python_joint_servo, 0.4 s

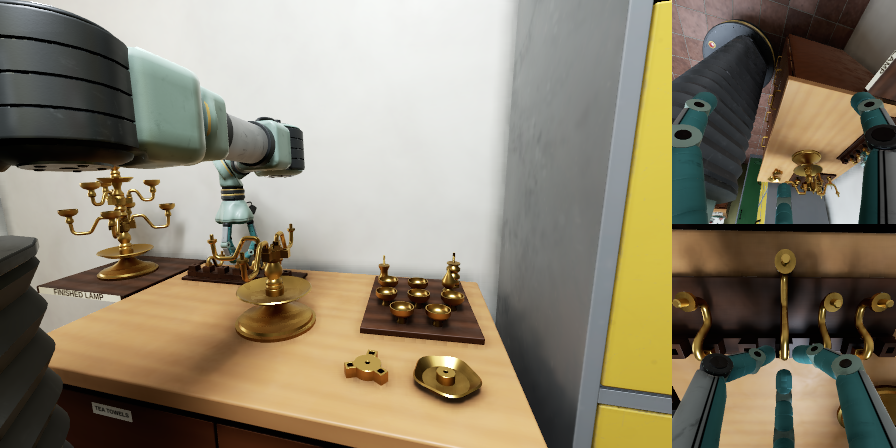R joints 85 46 -89 63 -125 107 -37, 582 -407 970, -5 1 -100, -94 -33 4, 22, tips 0 -19 146, 16 9 146, -16 9 147. L joints 89 30 -64 106 -116 125 40, 430 73 1153, -14 -28 -95, 99 4 -15, 142, tips 0 82 147, 71 -41 147, -71 -41 147. Torso joints 430. Base. Camera -272 -296 1198, 89 -42 -18, -43 -90 -2
right.servo_j([1.480, 0.804, -1.555, 1.094, -2.174, 1.861, -0.641])
right.gripper.move(0.022)
right.move_thumb(0.000, -0.019, 0.146)
right.move_index(0.016, 0.009, 0.146)
right.move_middle(-0.016, 0.009, 0.147)
left.servo_j([1.547, 0.529, -1.115, 1.852, -2.028, 2.178, 0.702])
left.gripper.move(0.142)
left.move_thumb(0.000, 0.082, 0.147)
left.move_index(0.071, -0.041, 0.147)
left.move_middle(-0.071, -0.041, 0.147)
torso.move(0.430)
base.move(0.000, 0.000, 0.000)

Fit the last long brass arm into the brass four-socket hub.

right.servo_j([1.457, 0.801, -1.549, 1.089, -2.171, 1.837, -0.631])
right.gripper.move(0.009)
right.move_thumb(0.000, -0.013, 0.146)
right.move_index(0.011, 0.006, 0.147)
right.move_middle(-0.009, 0.005, 0.147)
